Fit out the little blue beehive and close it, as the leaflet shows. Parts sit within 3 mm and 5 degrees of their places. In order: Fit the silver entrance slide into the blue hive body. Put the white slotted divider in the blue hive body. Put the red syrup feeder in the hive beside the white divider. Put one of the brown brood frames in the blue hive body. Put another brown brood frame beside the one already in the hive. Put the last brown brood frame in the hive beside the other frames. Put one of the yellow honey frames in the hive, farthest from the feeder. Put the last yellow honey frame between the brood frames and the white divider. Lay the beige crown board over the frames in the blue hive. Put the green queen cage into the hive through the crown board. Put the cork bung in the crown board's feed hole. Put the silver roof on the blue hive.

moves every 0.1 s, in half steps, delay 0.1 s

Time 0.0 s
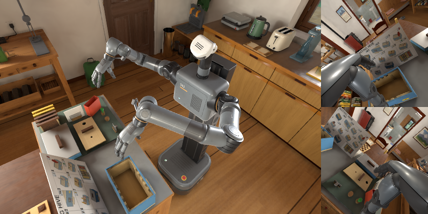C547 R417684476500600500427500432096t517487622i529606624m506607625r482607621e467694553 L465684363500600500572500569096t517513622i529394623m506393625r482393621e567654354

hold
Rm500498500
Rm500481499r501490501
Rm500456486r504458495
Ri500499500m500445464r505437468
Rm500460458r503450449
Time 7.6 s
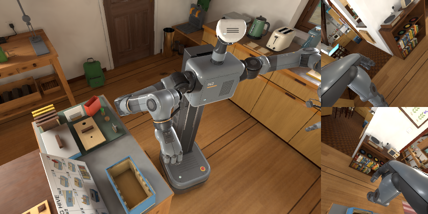C547 R518656331500600500541500409014t517525623i525568625m506544575r487540567e464667400 L685670374500600500458500591096t517513622i529394623m506393625r482393621e698632486

B500500570
L498500500 B500500565
B500500562
B500500558
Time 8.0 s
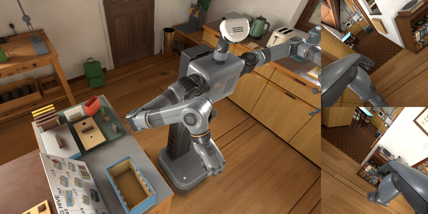C547 R546656324500600500557500418014t517525623i525568625m506544575r487540567e477667384 L702670398500600500442500581096t517513622i529394623m506393625r482393621e694632506

R497500501 B500500553
B500500547
B500500542
R498500499 B500500537
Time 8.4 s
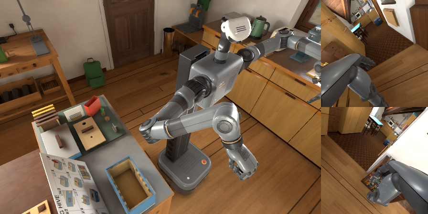C547 R571656322500600500570500428014t517525623i525568625m506544575r487540567e493667370 L713670421500600500429500571096t517513622i529394623m506393625r482393621e687632526

L499500497 B500500531
R498500499 L499500497 B500500524
B500500518
L498498499 B500500512
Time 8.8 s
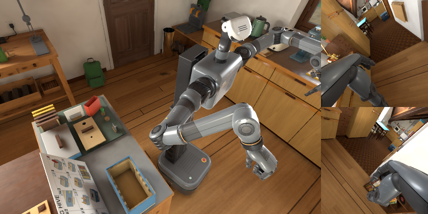C547 R586656323500600500577500436014t517525623i525568625m506544575r487540567e504667363 L717670435500600500423500563096t517513622i529394623m506393625r482393621e682632537

R496500499 B500500506
B497500502
L498500499 B489500500
B479500499
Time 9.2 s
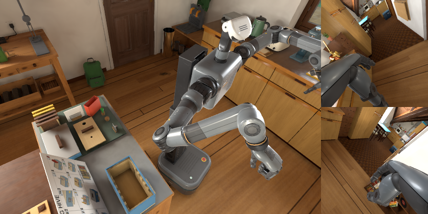C547 R589657324500600500578500438014t517525623i525568625m506544575r487540567e505667363 L718671439500600501421499561096t517513622i529394623m506393625r482393621e679632541

B469500499
B459500500
B451500500
B445500500
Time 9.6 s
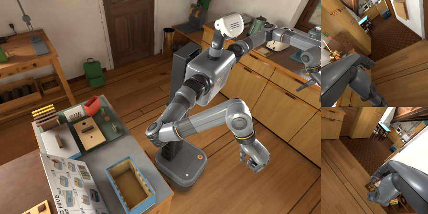C547 R577657333500600500578500437014t517525623i525568625m506544575r487540567e491667374 L706671448500600501421499561096t517513622i529394623m506393625r482393621e665632552

B440500500
B436500500
B434500500
B434500500
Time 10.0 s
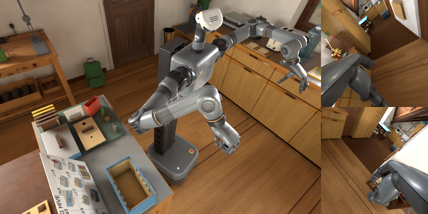C547 R558656348500600500578500437014t517525623i525568625m506544575r487540567e475667386 L687671462500600501421499561096t517513622i529394623m506393625r482393621e649632564

B436500500
B439500500
B444500500
B451500500
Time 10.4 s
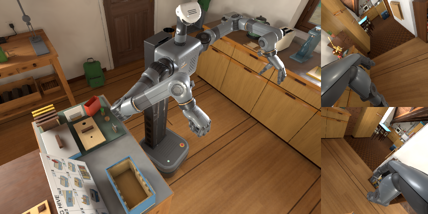C547 R535656366500600499578500437014t517525623i525568625m506544575r487540567e453667404 L664670481500600500421500561096t517513622i529394623m506393625r482393621e627632582

B459500500
B468500500
B477500500
B488500500
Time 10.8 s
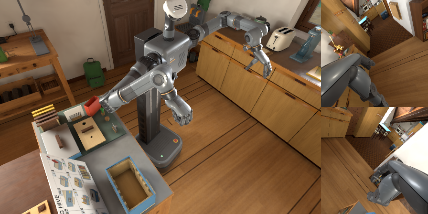C547 R520656378500600499578499437014t517525623i525568625m506544575r487540567e438667416 L649670493500600500421500561096t517513622i529394623m506393625r482393621e612632594

B497500498
B501500490
B501500478
L499500497 B500500465
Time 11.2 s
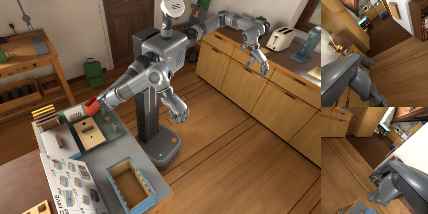C547 R517656379500600500577500436014t517525623i525568625m506544575r487540567e433667419 L647671491500600500422500563096t517513622i529394623m506393625r482393621e612632592

R492498502 B500500455
R490498501 L491496499 B500500446
B500500439
R501502498 L502500496 B500500432
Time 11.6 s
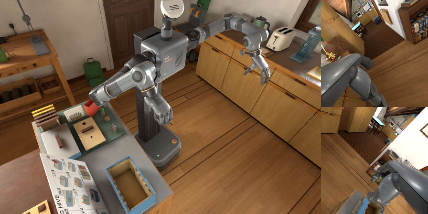C547 R494656378500600500567500426014t517525623i525568625m506544575r487540567e416667431 L639670470500600500432500573096t517513622i529394623m506393625r482393621e620632573

B500500427
B500500424
R495498503 L496498501 B500500423
B500500422
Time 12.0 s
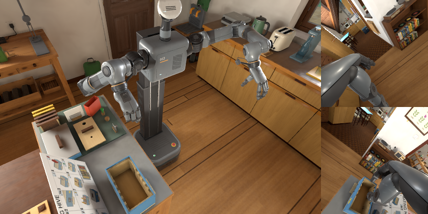C547 R465656382500600500551500414014t517525623i525568625m506544575r487540567e401667447 L626670444500600501447499585096t517513622i529394623m506393625r482393621e626632552

B500500423
R502500500 B500500427
B500500432
B500500439
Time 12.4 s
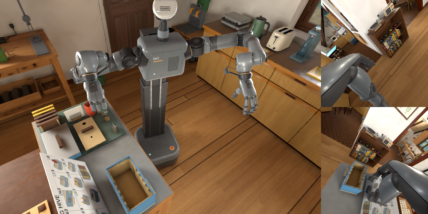C547 R427656396500600500527500404014t517525623i525568625m506544575r487540567e381668478 L598670414500600501471499596096t517513622i529394623m506393625r482393621e627632515

L502500502 B500500447
B500500456
R502500500 B500500467
B500500477
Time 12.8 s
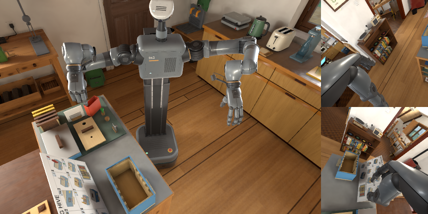C547 R407656408500600500512500401014t517525623i525568625m506544575r487540567e375668495 L579670400500600500486500599096t517513622i529394623m506393625r482393621e624632497

R504498499 L504500501 B500500488
R506498499
R504500499 L504500501
hold
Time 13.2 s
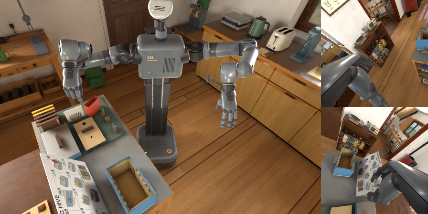C547 R403656411500600500509500400014t517525623i525568625m506544575r487540567e374667498 L575670397500600500490500599096t517513622i529394623m506393625r482393621e623632495

hold
hold
E498500
E481503
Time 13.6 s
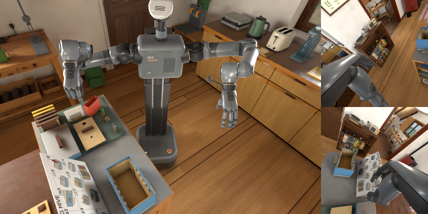C547 R404656411500600500509500400014t517525623i525568625m506544575r487540567e374667497 L576670398500600500490500599096t517513622i529394623m506393625r482393621e623632495

E453507
E424511
E409514
E414513
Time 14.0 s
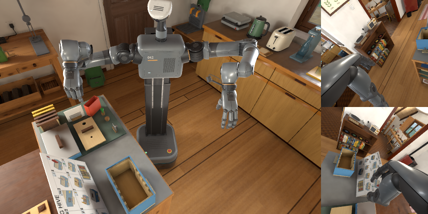C547 R404656411500600500509500400014t517525623i525568625m506544575r487540567e374667497 L576670398500600500490500599096t517513622i529394623m506393625r482393621e623632495

E441509
hold
hold
hold
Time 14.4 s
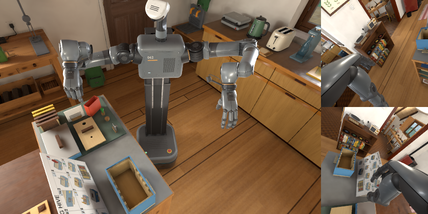C547 R404656411500600500509500400014t517525623i525568625m506544575r487540567e374667497 L576670398500600500490500599096t517513622i529394623m506393625r482393621e623632495

hold
hold
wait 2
R500492500e500492500 L500492500e500492500
R500476500e500476500 L500476500e500476500
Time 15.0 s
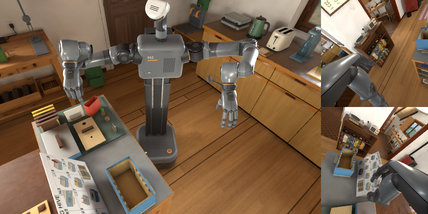C547 R404656411500600500509500400014t517525623i525568625m506544575r487540567e374667497 L576670398500600500490500599096t517513622i529394623m506393625r482393621e623631495

R500462500e500462500 L500462500e500462500
R501456502e500458500 L501456502e500458500
R501460502e500460500 L501460502e500458500
R500472500e501470502 L500472500e500468500
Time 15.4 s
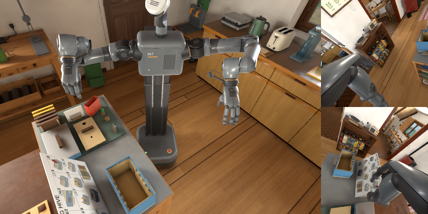C547 R404648411500600500509500400014t517525623i525568625m506544575r487540567e374658497 L576661398500600500490500599096t517513622i529394623m506393625r482393621e623622495

R500488500 L500486500
R500498500 L500498500
hold
hold
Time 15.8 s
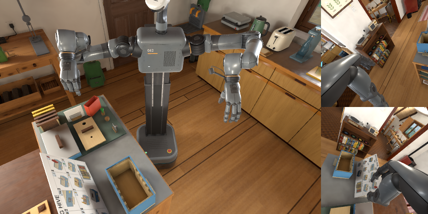C547 R404645411500600500509500400014t517525623i525568625m506544575r487540567e374656497 L576659398500600500490500599096t517513622i529394623m506393625r482393621e623621495

hold
R502508496498500501500
R506520488498498504500
R510538480498498507500
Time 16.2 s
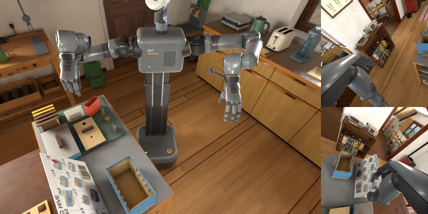C547 R404647410498600499510499400014t517525623i525568625m506544575r487540567e374657498 L576659398500600500490500599096t517513622i529394623m506393625r482393621e623621495

R513552472495498509500
R516568462491496512500
R521582456491494515500
R523590451491494515500
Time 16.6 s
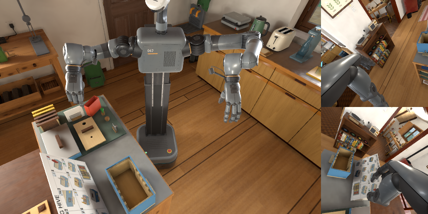C547 R408662402489599494513496401014t517525623i525568625m506544575r487540567e374658499 L576659398500600500490500599096t517513622i529394623m506393625r482393621e623621495

R522594450490496516500
R523596449490496516500
R523594449490494516500
R522594447490494516500
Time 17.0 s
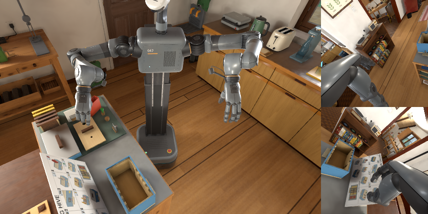C547 R412682390477597487517491402014t517525623i525568625m506544575r487540567e375658496 L576659398500600500490500599096t517513622i529394623m506393625r482393621e623621495

R522594450490494516500
R521590458490494516500
R521588471490494516500
R520580497488496517500
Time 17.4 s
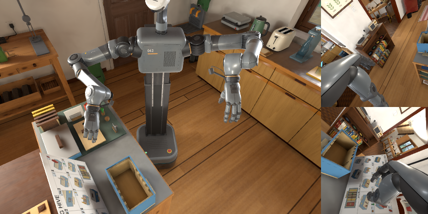C547 R416700382468593481523488403014t517525623i525568625m506544575r487540567e377663491 L576659397500600500490500599096t517513622i529394623m506393625r482393621e623621495

R520572522490496516500
R517562550490494516500
R515558574490494516500e496514556
R515552590492494516500
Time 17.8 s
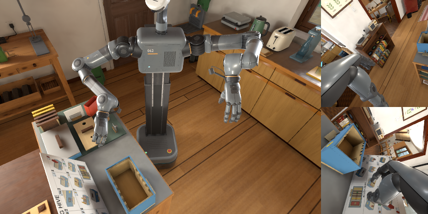C547 R421717391456585471529483406014t517525623i525568625m506544575r487540567e379672498 L576659398500600501490499599096t517513622i529394623m506393625r482393621e623621495

R514550596492494516500
R514548599491496515500
R514548599491496515500e506504572
R514548599492496516500e506500566 L500500500
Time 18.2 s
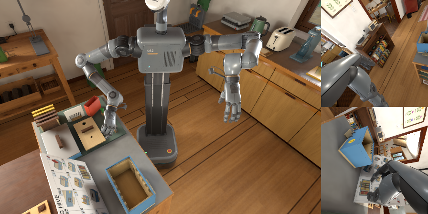C547 R423727412448577464535481408014t517525623i525568625m506544575r487540567e379674515 L576659398500600500490500599096t517513622i529394623m506393625r482393621e623621495

R514550599492496516500e509500564
R513550597491496517500e511500560
R512548593492496516500
R510548584493496513500
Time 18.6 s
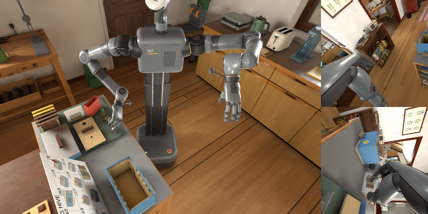C547 R426738434440568458540480411014t517525623i525568625m506544575r487540567e382674528 L576659398500600500490500599096t517513622i529394623m506393625r482393621e623621495

R509548569494496512500
R508542552496496508500
R504534538498498507500
R500526520
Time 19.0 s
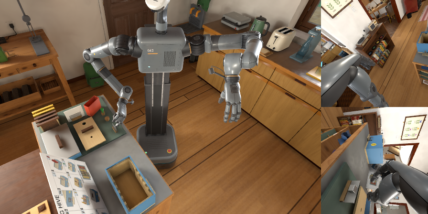C547 R428747446437562454544480412014t517525623i525568625m506544575r487540567e385675534 L576659398500600500490500599096t517513622i529394623m506393625r482393621e623621495

R499518506
R500510500500500500500
hold
hold
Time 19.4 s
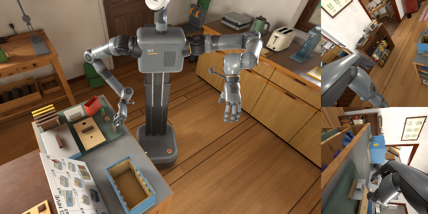C547 R428749447436561454544480412014t517525623i525568625m506544575r487540567e385677534 L576659398500600500490500599096t517513622i529394623m506393625r482393621e623621495

hold
R501512502
R500524503498500501500
R500530503
R501532502
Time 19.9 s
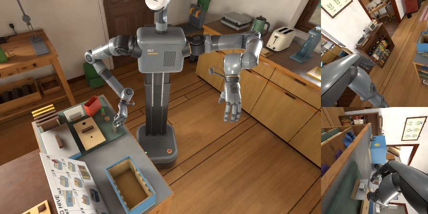C547 R428753447436561453544479413014t517525623i525568625m506544575r487540567e387679534 L576659398500600500490500599096t517513622i529394623m506393625r482393621e623621495

R500526500
R500518500
R500510500
hold
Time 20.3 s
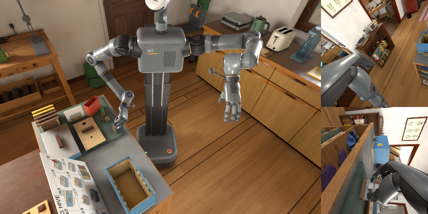C547 R428757447436561453544479413014t517525623i525568625m506544575r487540567e388681534 L576659398500600500490500599096t517513622i529394623m506393625r482393621e623621495

hold
hold
Rt500505500i500494500
hold
Ri500494500
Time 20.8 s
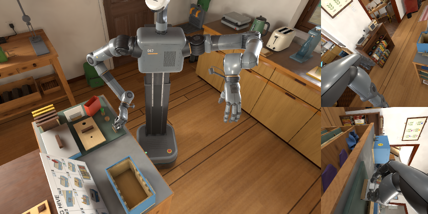C547 R428758447436561453544479413009t517528623i525564625m506544575r487540567e388682534 L576659398500600500490500599096t517513622i529394623m506393625r482393621e623621495

Rt500504500i500494499
Ri500494499
Rt500499500i500498500
Rt500503499i499495499m500500499r500500499
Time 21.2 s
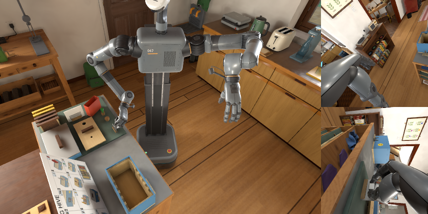C547 R428758447436561453544479413006t517529624i525560625m506544575r487540567e388682534 L576659398500600500490500599096t517513622i529394623m506393625r482393621e623621495

Rt501508498i500492497m500500497r500500497
Rt501511497i499490496
Rm500500497r500500497
R500494500t501511497i499490497m500500497r500500497e495496494
R502480499m500500497r500500497
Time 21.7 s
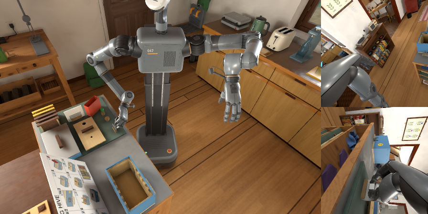C547 R428758447436561453544479413004t516531623i525559625m506544571r487540564e388681533 L576659398500600500490500599096t517513622i529394623m506393625r482393621e623621495

R509468488t502510498m500500497r500500497
R519462470
R534468446m500500497r500500497
R549480423
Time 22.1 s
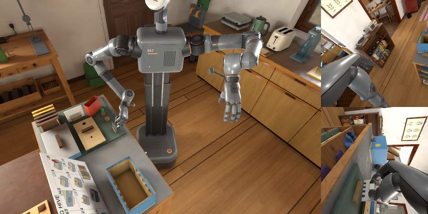C547 R431751443436561453544479413004t516531623i525559625m506544568r487540560e389683531 L576659398500600500490500599096t517513622i529394623m506393625r482393621e623621495

R555488411502500499500t503510497m500500497r500501498
R557490407e544566443
R558492409500500497500e547560433
R556492410m500501498r500501499e550556431
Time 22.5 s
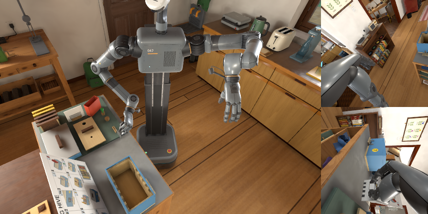C547 R443748423436562454543480412004t516531623i525559625m506544565r487541558e399698519 L576659398500600500490500599096t517513622i529394623m506393625r482393621e623620495

R555492411500500497500e553548431
R556490410e556540426
R556492410
R556492410502500499500
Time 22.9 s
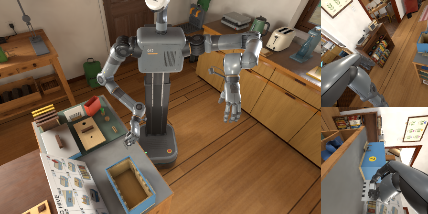C547 R455747403436562455543479412004t516531623i525559625m506545563r487542557e412708503 L576659398500600500490500599096t517513622i529394623m506393625r482393621e623621495

R558492412
R558492412500498497500
R558494412
R556494413500500497500e561492419
